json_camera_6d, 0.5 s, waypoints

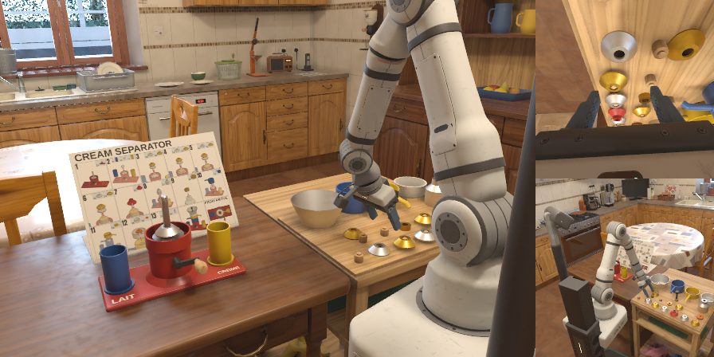R 301 106 1135, 44 71 54, -54 -27 80, 69. Base. Camera 582, -3 -94 -33
{"arm": {"position": [0.301, 0.106, 1.135], "rotation": [-0.715, 0.645, -0.269, -0.543, -0.270, 0.795], "gripper": 0.069}, "base": [0.000, 0.000, 0.000]}

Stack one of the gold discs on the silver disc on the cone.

{"arm": {"position": [0.362, 0.126, 1.155], "rotation": [-0.723, 0.644, -0.250, -0.523, -0.273, 0.808], "gripper": 0.069}, "base": [0.000, 0.000, 0.000]}
